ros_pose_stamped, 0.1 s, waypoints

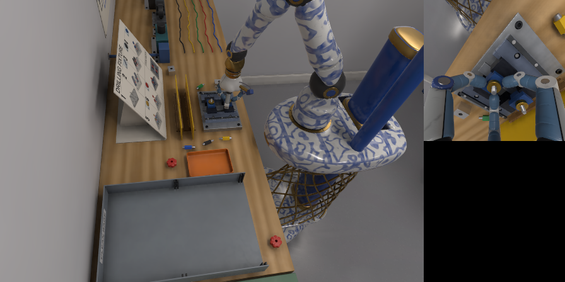R 330 -179 51, 0 0 -100, 99 16 1, 30, tips 0 -24 131, 20 12 131, -20 11 131. Base. Camera 607 651 910, -16 -59 -79, -98 17 7
pose: {position: {x: 0.3299, y: -0.1794, z: 0.0505}, orientation: {x: 0.648, y: 0.762, z: 0.003, w: 0.001}}
gripper: {position: 0.0305}
thumb: {thumb_x: 0.0000, thumb_y: -0.0236, thumb_z: 0.1311}
index: {index_x: 0.0203, index_y: 0.0118, index_z: 0.1312}
middle: {middle_x: -0.0197, middle_y: 0.0111, middle_z: 0.1310}
base: {forward: 0.0000, left: 0.0000, turn_left: 0.000}

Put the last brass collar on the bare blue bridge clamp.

pose: {position: {x: 0.3300, y: -0.1794, z: 0.0563}, orientation: {x: 0.643, y: 0.766, z: -0.002, w: 0.000}}
gripper: {position: 0.0319}
thumb: {thumb_x: 0.0000, thumb_y: -0.0235, thumb_z: 0.1312}
index: {index_x: 0.0203, index_y: 0.0118, index_z: 0.1322}
middle: {middle_x: -0.0204, middle_y: 0.0112, middle_z: 0.1317}
base: {forward: 0.0001, left: 0.0000, turn_left: 0.000}
